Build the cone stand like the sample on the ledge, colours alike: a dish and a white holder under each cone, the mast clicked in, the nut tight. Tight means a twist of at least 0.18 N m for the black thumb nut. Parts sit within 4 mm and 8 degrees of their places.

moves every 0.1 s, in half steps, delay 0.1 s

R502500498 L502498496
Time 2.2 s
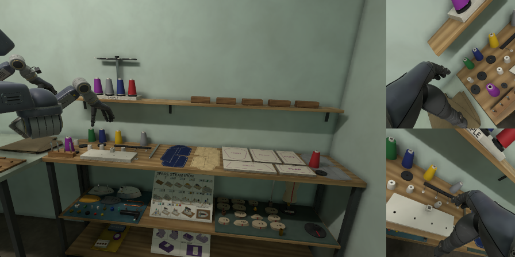C516 R370570520500600500531500595096t515488623i521606624m504606625r487607622l472604602e310563466 L281544547500600500469500405096t515512623i521394624m504394625r487393622l472396602e210535500

Le506514510
Le516534524
Le528542534
Le526540530
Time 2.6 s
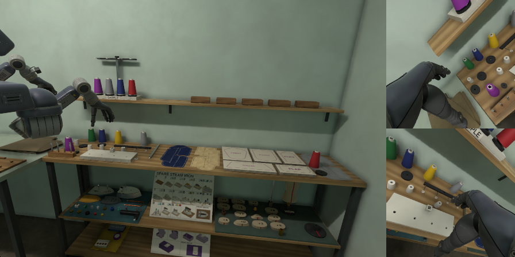C516 R370570520500600500531500595096t515488623i521606624m504606625r487607622l472604602e310563466 L281544546500600500469500405096t515512623i521394624m504394625r487393622l472396602e212539503

R500498496
hold
hold
hold
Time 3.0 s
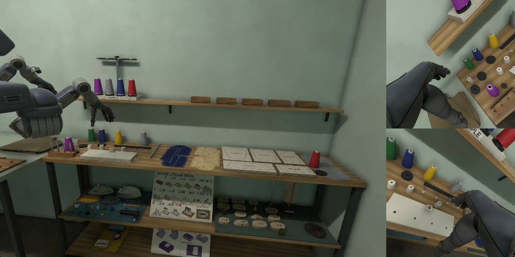C516 R370570520500600500531500595096t515488623i521606624m504606625r487607622l472604602e310563466 L281544546500600500469500405096t515512623i521394624m504394625r487393622l472396602e215543506

R502500498
B500499501
B502492504
B506480511
B510467519
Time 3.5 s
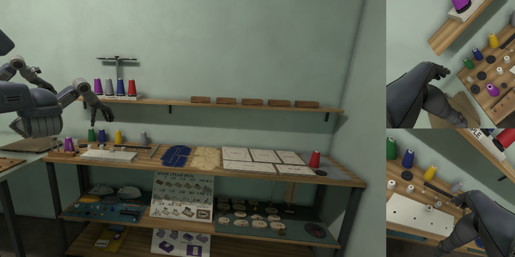C516 R370570520500600500530500595096t515488623i521606624m504606625r487607622l472604602e311563466 L281545546500600500470500405096t515512623i521394624m504394625r487393622l472396602e216543506

B513457525
L510498498 B516448529
B518443531
B519442533
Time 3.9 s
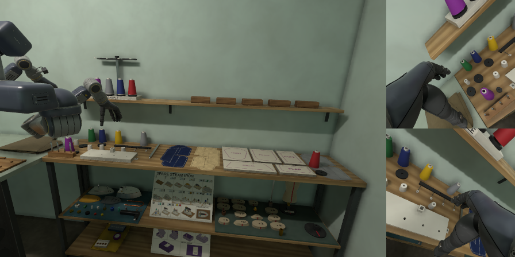C516 R380570523500600500525500597096t515488623i521606624m504606625r487607622l472604602e327563466 L289544544500600500475500403096t515512623i521394624m504394625r487393622l472396602e229543499

B518444533
B516448530
B514455525
B511464520
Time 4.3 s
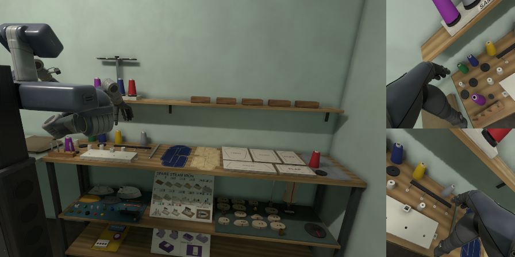C516 R397570531500600500514500599096t515488623i521606624m504606625r487607622l472604602e347563467 L305545542500600500486500401096t515512623i521394624m504394625r487393622l472396602e247544490

B507476514
B503489506
hold
hold
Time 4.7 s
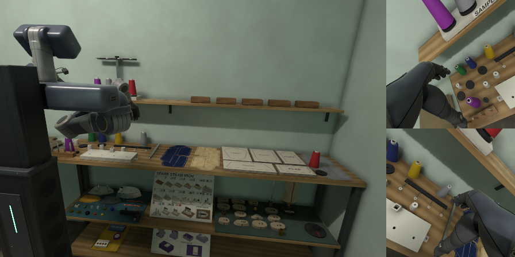C516 R405570535500600500510500600096t515488623i521606624m504606625r487607622l472604602e357563469 L312544541500600500491500400096t515512623i521394624m504394625r487393622l472396602e255543487

hold
hold
hold
hold
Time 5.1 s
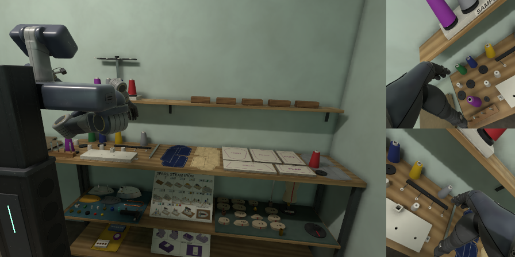C516 R403570534500600500510500600096t515488623i521606624m504606625r487607622l472604602e357563469 L310545541500600500490500400096t515512623i521394624m504394625r487393622l472396602e255543488

hold
hold
hold
hold
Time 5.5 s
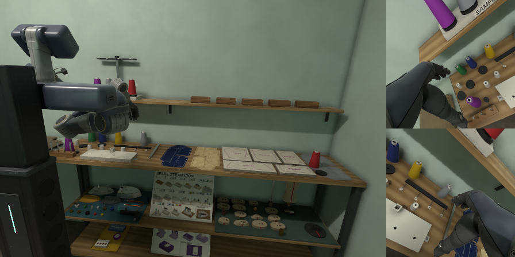C516 R404570534500600500510500600096t515488623i521606624m504606625r487607622l472604602e357563469 L310545541500600500490500400096t515512623i521394624m504394625r487393622l472396602e255543488

Li499500500m500504500
Li498500500m500524497r500516501l500505502
Li496500500m501551480r500544493l502529507
Li495500500m502556456r502563465l506558492
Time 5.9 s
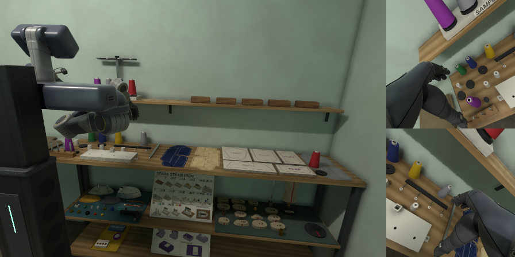C516 R404570534500600500510500600096t515488623i521606624m504606625r487607622l472604602e357563469 L311545541500600500490500400096t515512623i520394624m504401625r488396622l472397603e255543488

Lm502536456r503549448l507559464
Lm501513472r502521456l505535455
Lm501503491r501504479l501508467
Lm500501495r500501496l500499486
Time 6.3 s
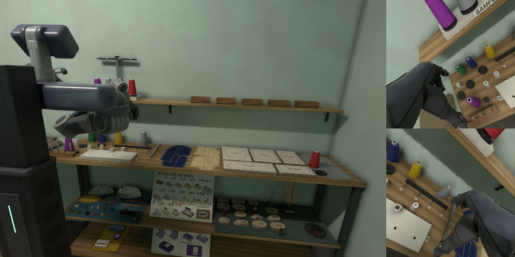C516 R404570534500600500510500600096t515488623i521606624m504606625r487607622l472604602e357563469 L311544541500600500490500400071t515512623i515396624m506456579r490459572l479462569e255543488

R504498496 L502500498t500498501i500502501r500501496l500500494
R530492484502498500500 L498512496500504500500t500490501i500511501e490506486
R566486471502494500500 L492530494502510500500t500489501i500512501e478514466
R584482463504492500500e514442542 L488540492502514500500t500487501i500512497e470522456
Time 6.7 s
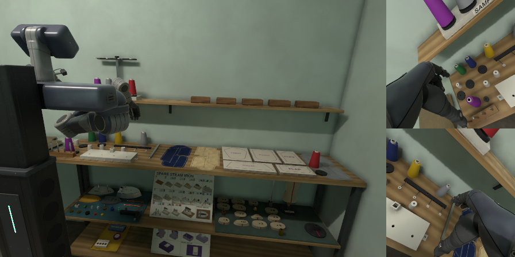C516 R406570533500600500509500600096t515488623i521606624m504606625r487607622l472604602e357562470 L310546541500600500489500401067t515510624i515400625m506457575r490460568l478461560e254544487

R588480461504492500500e510408536 L488542492502516498500i500510489e476520454
R586480459504494500500e520400538 L488540492502516498500t500495499i501512482e480528460
R586482459502494500500e536404544 L488540492502514500500t500499497i501510485
R586482461502492500500e556422556 L488540494502514500500t500495493i501510492
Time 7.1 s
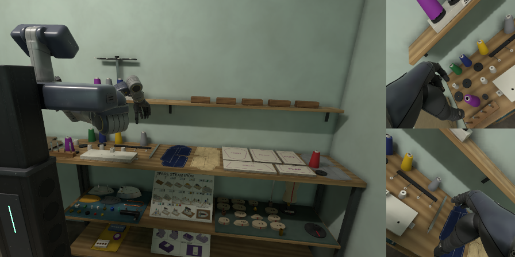C516 R427565524500600503503497600096t515488623i521606624m504606625r487607622l472604602e361545479 L307556540501600501477501403043t515496625i516420612m506457575r490460567l478461560e249549477

R584482463502492500500e571450567 L490540494502514498500t501490486i501510498
R558488474502494498500e554480548 L494526496t500489484i500505500
R524494488 L498508496500502500500t500490487i500505500
Lt500491494
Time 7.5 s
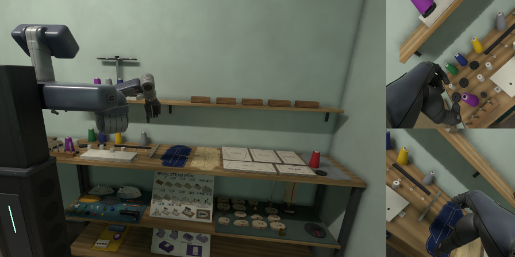C516 R441562518500600505498495600096t515488623i521606624m504606625r487607622l472604602e373533491 L305563539502600502469502405027t516485610i517430607m506457575r490460567l478461560e248558472

Lt501490498
Lt500496499i501506498m500500499r500499499l501499499
Lt500503500i500501500l501500500
R504500498 L504498498t501498500i500499500
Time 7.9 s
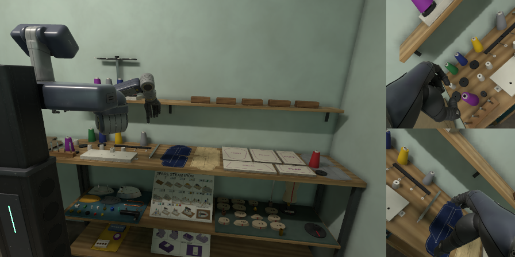C516 R441562518500600505498495600096t515488623i521606624m504606625r487607622l472604602e374533491 L304563539502600502469502405016t516476606i517433607m506457574r490460567l478461560e248558472

R504500498 L504496496t501493498i501505498m500500499r500500499l500500499
R504500496 Lt500499500i500499501m500500501r500501500l500499500
Lt500499500i500498501l500500501
Lr500500501l500500501
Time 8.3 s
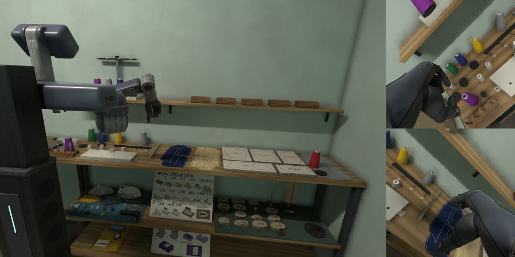C516 R441562518500600505498495600096t515488623i521606624m504606625r487607622l472604602e374533492 L305563539502600502469502405013t517474606i518435607m506457574r490460566l479461559e248558472

hold
Re502510504
Re512534516
Re520558526
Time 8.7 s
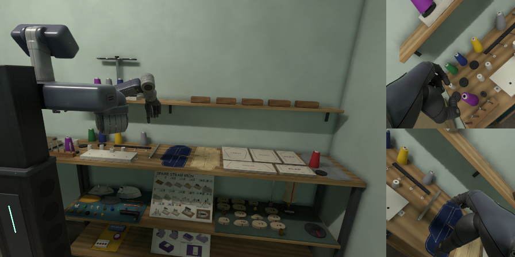C516 R441562518500600505498495600096t515488623i521606624m504606625r487607622l472604602e374534492 L305563539502600502469502405015t517474606i518432608m506457575r490460566l479461560e248558472

Re526560526
Re522548520
R502500498
hold
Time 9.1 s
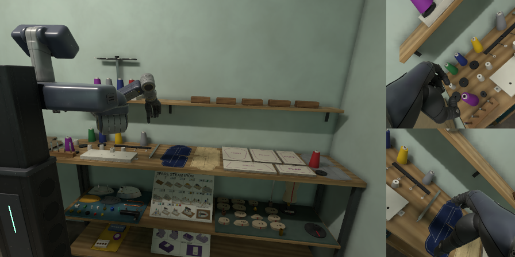C516 R441562518500600505498495600096t515488623i521606624m504606625r487607622l472604602e379545497 L305563539502600502469502405015t517474606i518432608m506457575r490460567l479461560e248558472

hold
hold
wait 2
R508496498502502498500
R516490498506506496500e512514506
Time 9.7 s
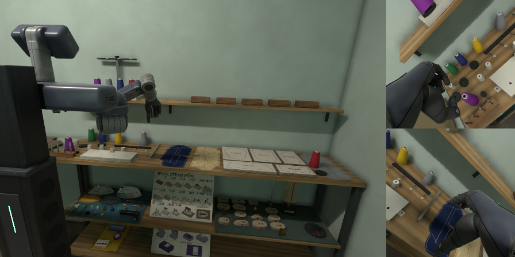C516 R441562518500600505498495600096t515488623i521606624m504606625r487607622l472604602e380546497 L305563539502600502469502405015t517474606i518432608m506457575r490460567l479461560e248558472

R526484496508510492500e518520512
R536480496510514488500e522526514
R544472496514516484500e524528516
R548466494518518478500e532532514
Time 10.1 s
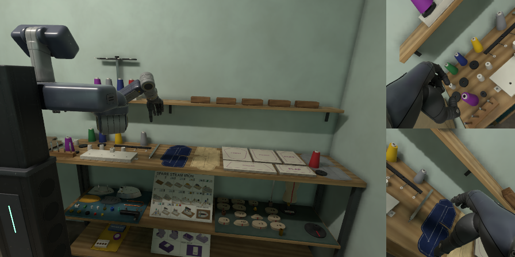C516 R447559518507599510505490599096t515488623i521606624m504606625r487607622l472604602e383549499 L305563539502600502469502405015t517474606i518432608m506457575r490460567l479461560e248558472

R552458492520520474500e538540516 L502500498
R552450488522522470500e550548516
R550444486524520468500e558550516
R544440486524518464500e564554513
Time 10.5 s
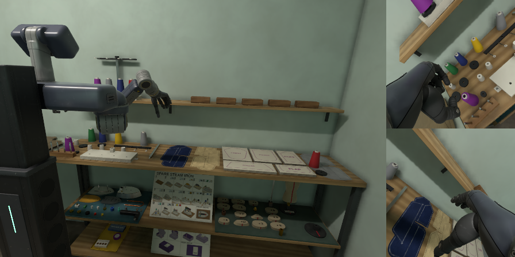C516 R458550517528593522516473595096t515488623i521606624m504606625r487607622l472604602e392557503 L305563539502600502469502405015t517474606i518432608m506457575r490460567l479461560e248558472

R536436486524516460500e570558507
R524436486524512456500e574562501
R510438488524506456500e580564495
R496442494522500456500e584562487
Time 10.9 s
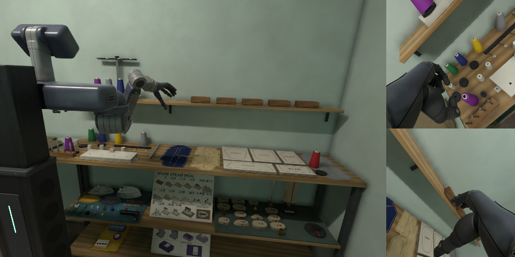C516 R467535515557575533515451586096t515488623i521606624m504606625r487607622l472604602e407569505 L305563539502600502469502405015t517474606i518432608m506457575r490460567l479461560e248558472

R482448502518494456500e586560481
R468458510516490460500e590556473
R456470518514482468500e594548469
R448484528510476476500e598538461
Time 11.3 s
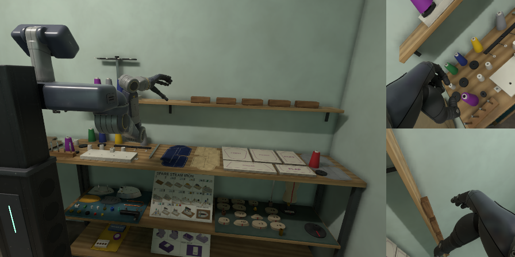C516 R463523517576548544494437578096t515488623i521606624m504606625r487607622l472604602e426581501 L305563539502600502469502405015t517474606i518432608m506457575r490460567l479461560e248558472

R444502534506472486500e598530455
R446522538500470496500e594522451
R450540538492470504500e590516447
R456558534486472512500e584510443
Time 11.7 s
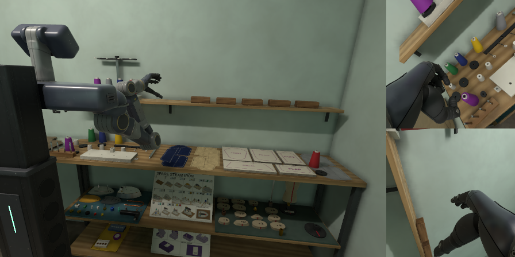C516 R452521523573536559474436572096t515488623i521606624m504606625r487607622l472604602e447588492 L305563539502600502469502405015t517474606i518432608m506457575r490460567l479461560e248558472

R462576526480474520500e579510437
R466590518474478526500e571508435
R472598510468482530500e561506433
R478602498466486532500e553506430
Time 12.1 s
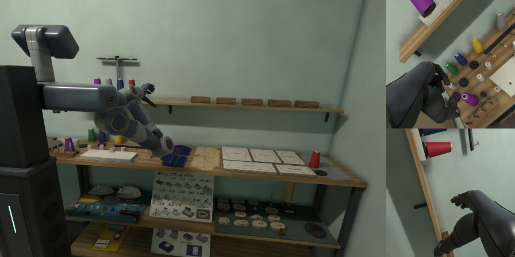C516 R441539531553554565465443575096t515488623i521606624m504606625r487607622l472604602e465590479 L305563539502600502469502405015t517474606i518432608m506457575r490460567l479461560e248558472

R482604488464492534500e547506430
R484600480464496536500e539504434
R486592472464500536500e531502438
R486586468466504536500e524502442
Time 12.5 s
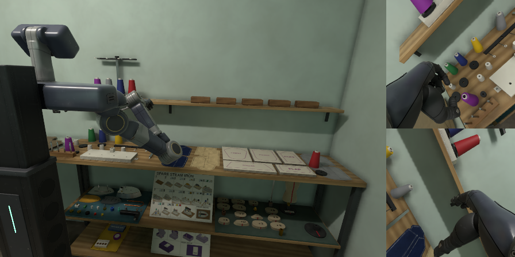C516 R435563529532580550473457586096t515488623i521606624m504606625r487607622l472604602e475591464 L305563539502600502469502405015t517474606i518432608m506457575r490460567l479461560e248558472

R486576466468506534500e520502446
R488564464472506530500e514502454
R490552466476506526500e510502460
R490542470478506522500e508500468
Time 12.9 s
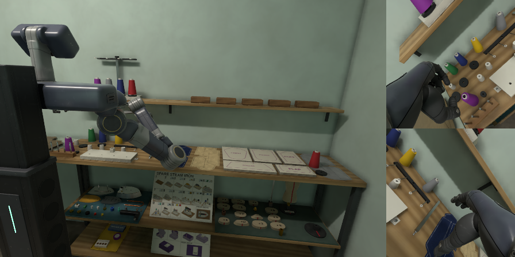C516 R432581521512595528485474595096t515488623i521606624m504606625r487607622l472604602e479591452 L305563539502600502469502405015t517474606i518432608m506457575r490460567l479461560e248558472

R492532476482506518500e506498476
R494522482488504512500e504500482
R496512488494502508500e502500490
Re500500498
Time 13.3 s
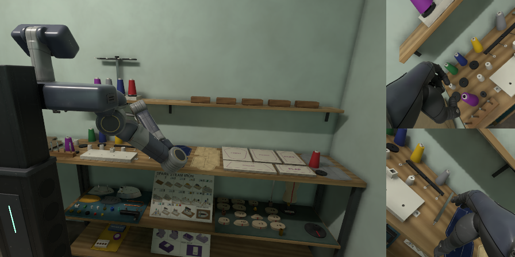C516 R429589515499599515492485599096t515488623i521606624m504606625r487607622l472604602e480592445 L305563539502600502469502405015t517474606i518432608m506457575r490460567l479461560e248558472

hold
R500498498500500500500
hold
hold
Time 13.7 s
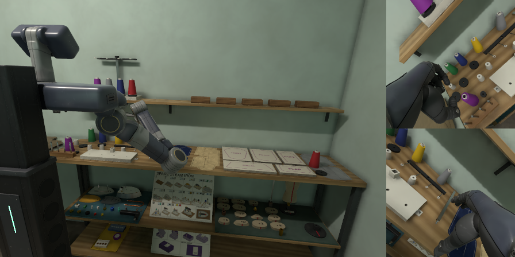C516 R429589515497599514492486599096t515488623i521606624m504606625r487607622l472604602e481592445 L305563539502600502469502405015t517474606i518432608m506457575r490460567l479461560e248558472

hold
hold
R498498498
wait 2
R520502486498500500500 L488540492502514500500
R540506474494498498500 L474580488504528500500
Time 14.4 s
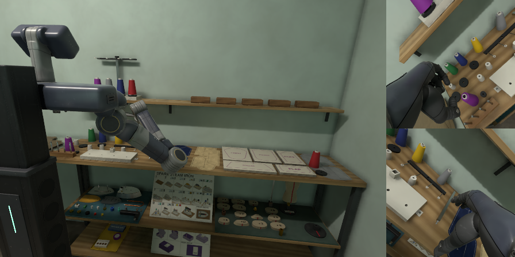C516 R429589515498599514492486599096t515488623i521606624m504606625r487607622l472604602e481592445 L305563539501600502469502405015t517474606i518432608m506457575r490460567l479461560e248558472

R548508470494496498500 L468594486504532498500
R544508474494496498500 L470594488504532498500e517582438
R528504484 L472596490504532498500
L472596490504534498500
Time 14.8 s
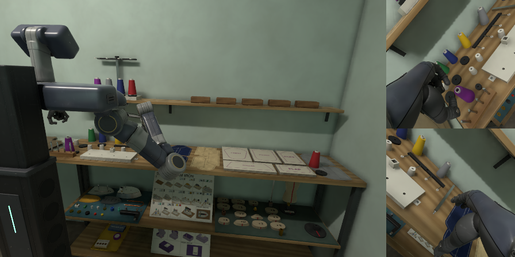C516 R438591509499600509490491599096t515488623i521606624m504606625r487607622l472604602e480594434 L299582537503600504449505414015t517474606i518432608m506457575r490460567l479461560e250577460

R502500498 L474598492504534500500
R500500498 L478590494504530500500
L488554494502518500500e514524480
hold
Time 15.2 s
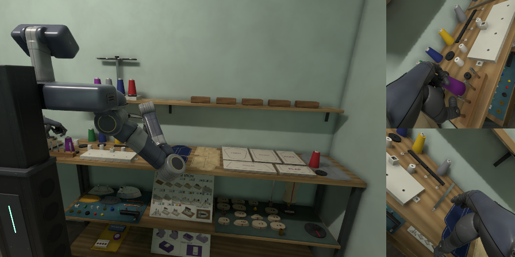C516 R439591509499600509490491599096t515488623i521606624m504606625r487607622l472604602e479594433 L294603536506600505430508429015t517474606i518432608m506457575r490460567l479461560e257591450

L500500498
hold
hold
L500498498
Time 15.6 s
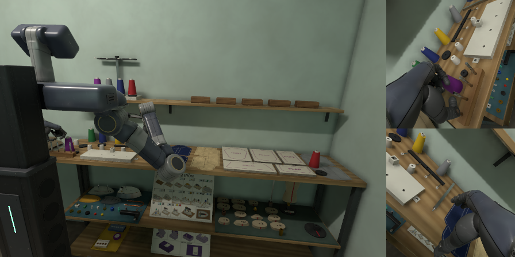C516 R439591509499600509490491599096t515488623i521606624m504606625r487607622l472604602e479594433 L293606535505600505428508431015t517474606i518432608m506457575r490460567l479461560e257591450

L498498498
hold
L498498498
hold
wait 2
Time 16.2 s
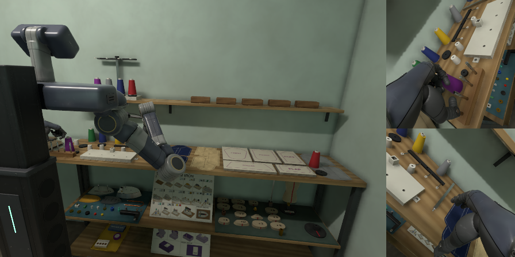C516 R439591509499600509490491599096t515488623i521606624m504606625r487607622l472604602e479594433 L293606535505600505428507431015t517474606i518432608m506457575r490460567l479461560e257591449

L502522500t500495500i500505500
L504544502502502500500
L504540502i500505500
L502524500500500500500i501505500
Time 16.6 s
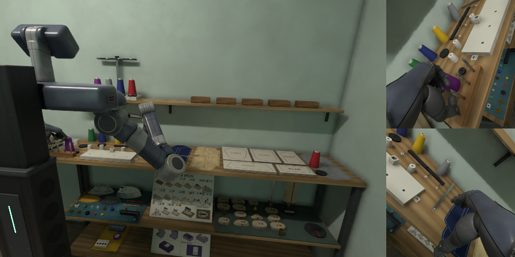C516 R439591509499600509490491599096t515488623i521606624m504606625r487607622l472604602e479594433 L293611536506600506428508431010t517471606i517435608m506457575r490460567l479461560e259594448

L500510500i501505500
L500502498t501499500i501505500
Lt500497500i500505500
Lt500496500i500505500
